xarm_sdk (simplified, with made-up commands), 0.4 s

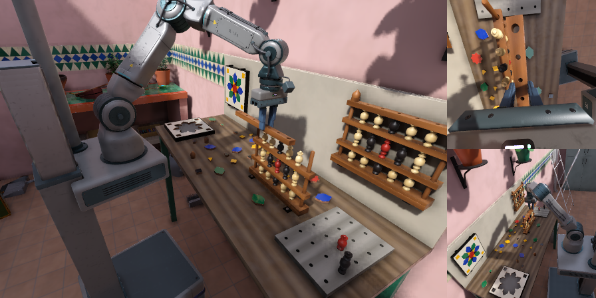R 433 -350 273, 0 0 -100, -98 20 0, 26. Base. Camera -128 -800 564, 56 68 -48, 77 -64 1
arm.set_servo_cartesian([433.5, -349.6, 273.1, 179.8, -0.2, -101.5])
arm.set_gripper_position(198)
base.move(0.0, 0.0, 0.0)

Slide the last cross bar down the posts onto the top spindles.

arm.set_servo_cartesian([459.0, -391.6, 270.7, 180.0, 0.3, -101.5])
arm.set_gripper_position(3)
base.move(0.1, 0.0, 0.0)
